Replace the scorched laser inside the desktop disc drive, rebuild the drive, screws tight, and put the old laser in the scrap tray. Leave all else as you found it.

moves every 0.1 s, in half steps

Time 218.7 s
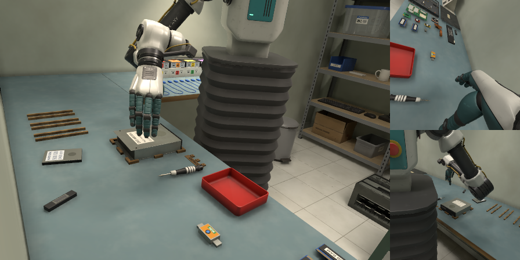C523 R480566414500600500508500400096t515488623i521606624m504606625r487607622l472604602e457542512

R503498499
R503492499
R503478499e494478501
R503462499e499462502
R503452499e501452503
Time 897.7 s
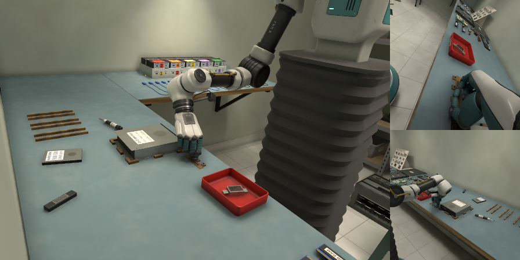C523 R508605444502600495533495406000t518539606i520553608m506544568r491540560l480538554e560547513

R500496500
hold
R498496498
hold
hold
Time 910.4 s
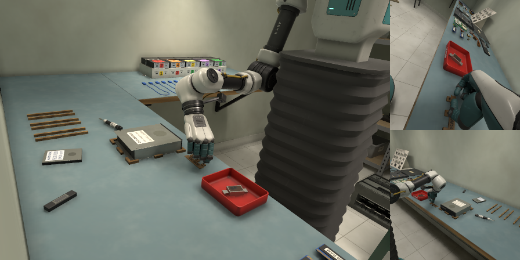C523 R515601432502600495533494406001t518535606i519559608m507543574r490541566l479539560e567548502

hold
R500500498
hold
hold
hold
R504504499
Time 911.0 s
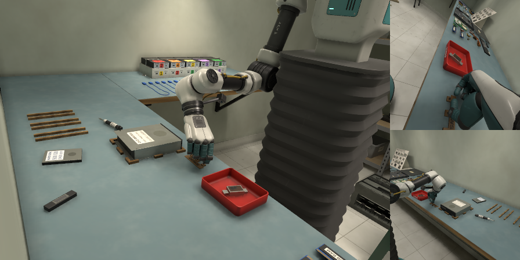C523 R515602432502600495533495406001t518535606i519559608m507543574r490541566l479539560e567548502

R508510499
R508512499
R504510499
R502506500
R502504500
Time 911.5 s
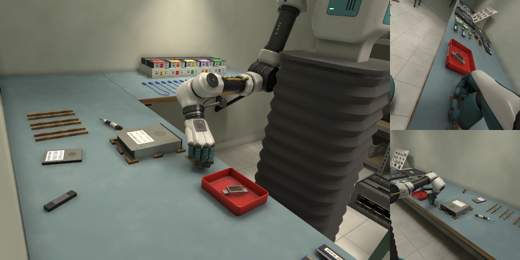C523 R516605432502600495533494406001t518535606i519559608m507543574r490541566l479539560e567548502

hold
hold
hold
hold
R504496499
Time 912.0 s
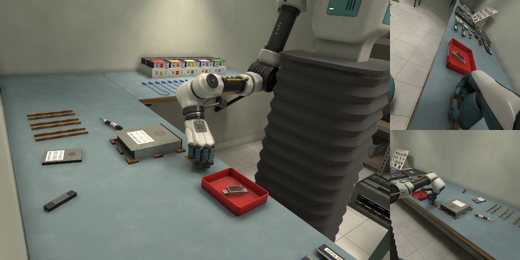C523 R516605432502600495533494406001t518535606i519559608m507543574r490541566l479539560e568548502

hold
hold
hold
Rt500504500i500495500
hold
Ri500495500
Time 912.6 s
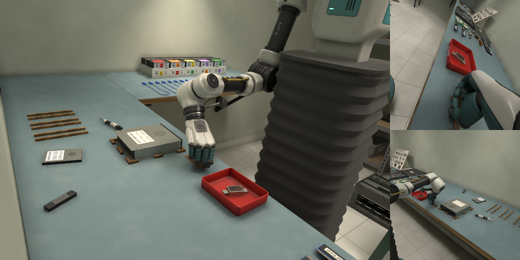C523 R516605432502600495533494406000t518539606i519555608m507543574r490541566l479539560e568548502

Rt500503500i501495500
Rt500499499i500499499
Rt501501498i501497498m500500497r500500497l500501498
Rt500502498l501500497
Rt500502499m500500497r500500497l501500497
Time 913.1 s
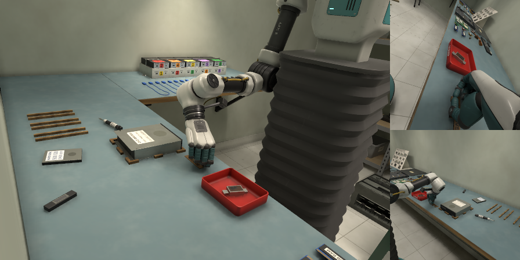C523 R516605432502600495533494406000t518539606i519553608m507543571r490541564l479539558e568548502

Ri500498499m500500497r500500497l501500497
Rl500500499
Rl501500499
Rl501499499
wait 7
Rt500501500i500499500
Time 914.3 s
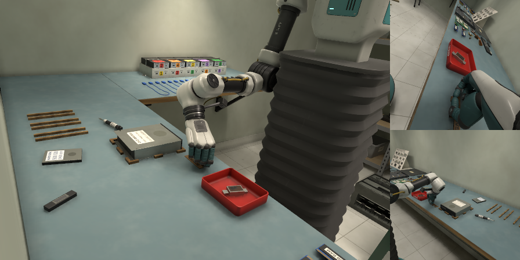C523 R516605432502600495533494406000t518539606i519553608m507543569r490540561l480538555e568548502

Rt499500500i500499500
Rt500498500i500502500
Rt500496500i500504500
hold
Rt500499500i499503500m500500502r500500502l500500501
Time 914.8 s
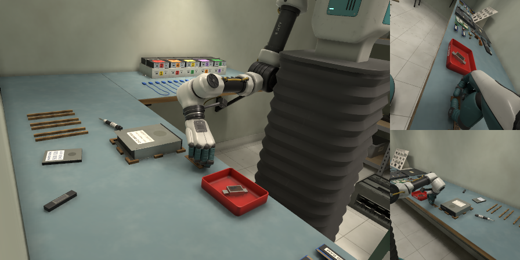C523 R516605432502600495533495406000t518535606i519557608m507543569r490540561l480538555e568548502

Rm500500504l500500503
Rm500500502r500500502
Ri500501500m500500502r500500502l500501503
Rt500500501m500500502r500500502
Rr500500502
hold
R500498500r500500501
hold
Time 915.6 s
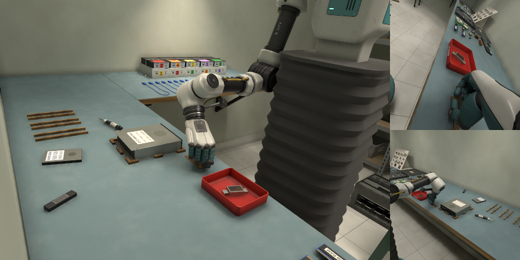C523 R516605432502600495533494406001t518535607i518559608m507543574r490540566l479539559e568548502

R500498498
hold
hold
hold
Rt500504500i501495500
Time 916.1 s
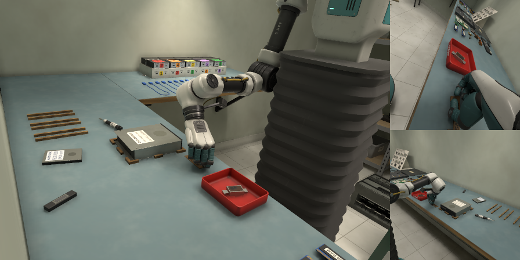C523 R516605432502600495533495406000t518536607i518559608m507543574r490540566l479539559e568548502

hold
Ri500495500
Rt500503500i500496500
Rt500500499i500498499
Rt501502497i501496497m500500498r500500497l500501498
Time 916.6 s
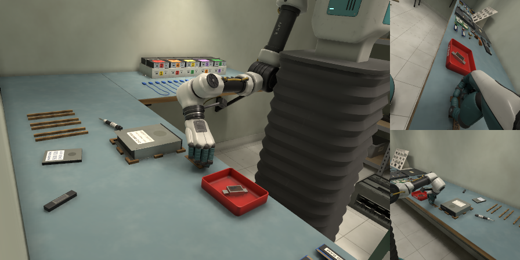C523 R516605432502600495533494406000t518539607i519554608m507543573r490540566l479539559e568548502

Rm500500497l501500497
Rt500504498i501496498m500500497r500500497l501500497
Rm500500497r500500497l501500498
Rt499503499i500497499m500500497r500500497l500500498
Rt500503499l501499499
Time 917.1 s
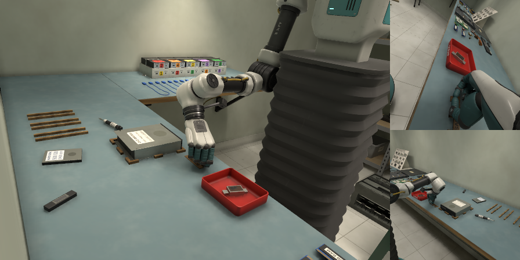C523 R516605432502600495533494406000t517539606i519553608m507543569r490540561l479539555e568548502

Rt500502499
hold
hold
Rl501500499
hold
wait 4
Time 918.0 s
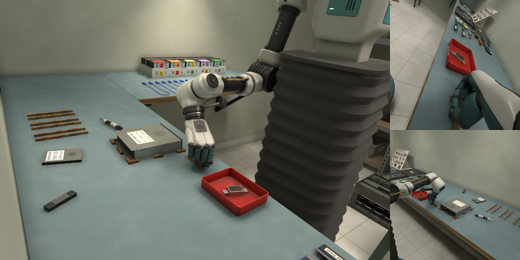C523 R516605432502600495533494406000t517539606i519553608m507543568r490540560l480538554e568548502

R500498500
R500496500
R498496500
R498494498
hold
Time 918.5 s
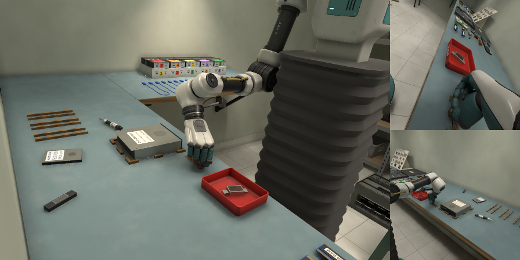C523 R516605432502600495533495406000t517538606i519553608m507543568r490540560l480538554e567548502

R500494498
R500490498
R500488498
R500486500
R500486500
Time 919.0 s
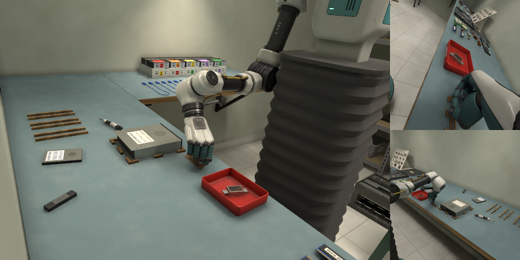C523 R515602432502600495533494406000t517538606i519553608m507543568r490540560l480538554e567548502

R502490500
hold
hold
hold
R500456498
R494420499
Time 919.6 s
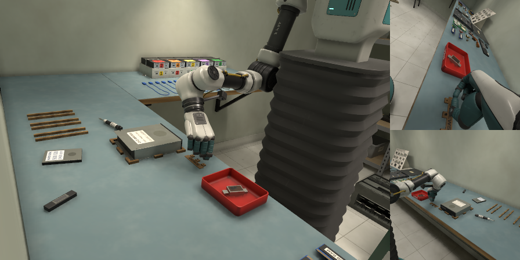C523 R515596432502600495533494406000t517538606i519553608m507543568r490540560l480538554e567548502

R464430501495506503500
R431466504492512503500
R408488505487514504500
R400496504485514504500
R398498504485516506500
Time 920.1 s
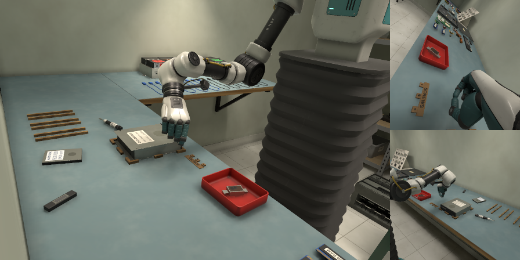C523 R494590433498599485523486404000t517538606i519553608m507543568r490540560l480538554e554544506

R400496504485516506500
R402496504487516506500
R402498504487516506500
R413510504487514506500
R427518504489512507500
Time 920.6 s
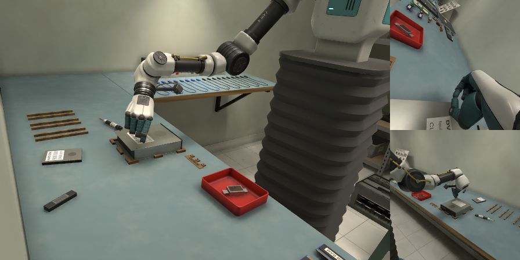C523 R468592433491596474511475404000t517538606i519553608m507543568r490540560l480538554e538535505

R459514502
hold
hold
hold
hold
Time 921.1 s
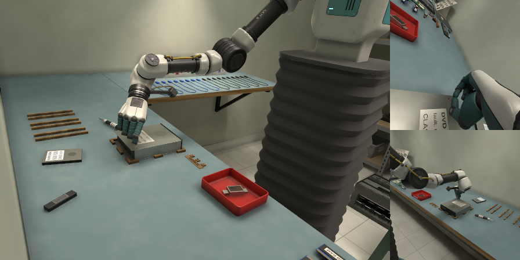C523 R465593433489596473510474404000t517538606i519553608m507543568r490540560l480538554e534532502

hold
R507500495
R509502493
R509504495
R506502499
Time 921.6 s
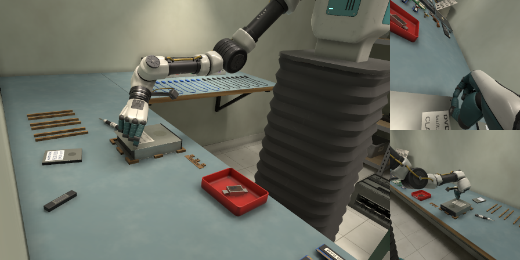C523 R466594432489596473509474404000t517538606i519553608m507543568r490540560l480538554e535533502

hold
hold
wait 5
R502496502
hold
hold
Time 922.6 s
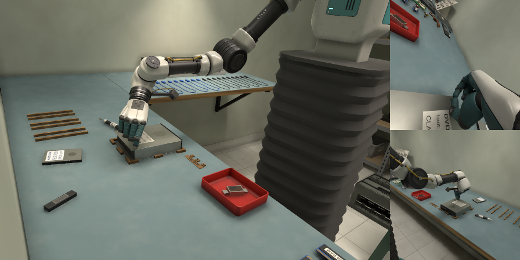C523 R466594433489596473510474404000t517538606i519553608m507543568r490540560l480538554e535533502

hold
R502498500
hold
R502500500
hold
R504500501
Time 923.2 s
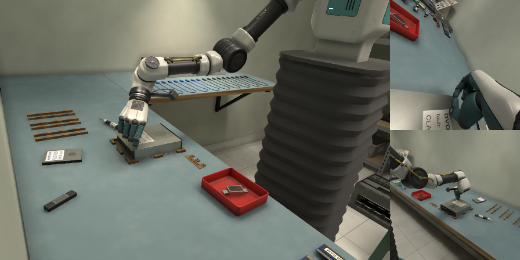C523 R465595433489596473510474404000t517539606i519553608m507543568r490540560l480538554e535533501

hold
R504500501
hold
hold
hold
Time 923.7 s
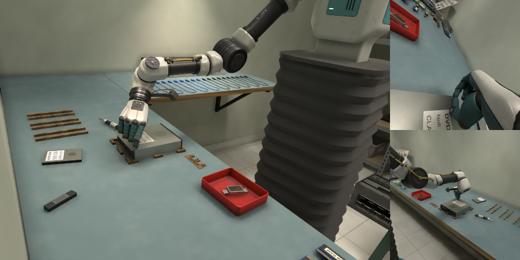C523 R466595433489596473510474404000t517539605i519553608m507543568r490540560l480538554e535533501

R504498501
R504496501
R504494501
R504494499
hold
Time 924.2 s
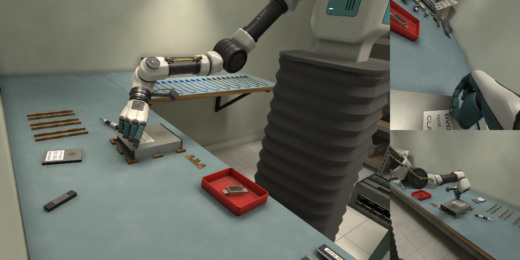C523 R466595432489596473509474404000t517539605i519553608m507543568r490540560l480538554e535533502

hold
hold
R502494500
R502492500
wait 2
R502496498
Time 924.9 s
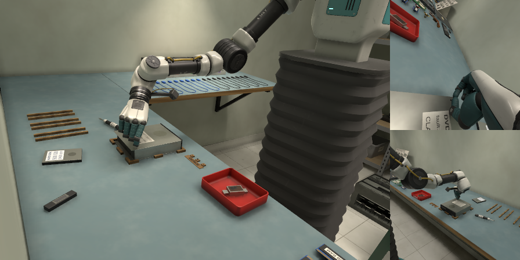C523 R466594432489596473510474404000t517539605i519553608m507543568r490540560l480538554e535533502

R503496496
hold
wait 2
R502498500
hold
R502498498
